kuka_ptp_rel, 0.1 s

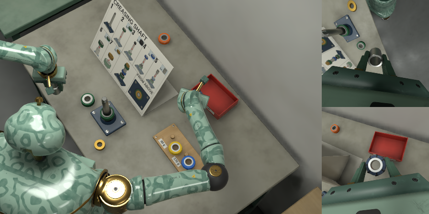R joints 95 63 -94 103 -137 68 29, 599 -347 158, 58 1 -81, 0 -100 -1, 53. L joints 136 38 -116 122 141 -89 118, 395 151 248, 1 0 -100, -32 95 0, 35. Torso joints 309. Base. Camera -235 -474 1760, 41 14 -90, 35 -94 2

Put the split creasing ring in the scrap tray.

R: PTP_REL {A1 -1.61, A2 -2.44, A3 0.07, A4 -5.25, A5 -1.01, A6 -0.70, A7 2.32}
R: GRIP(43.5)
L: GRIP(0.0)
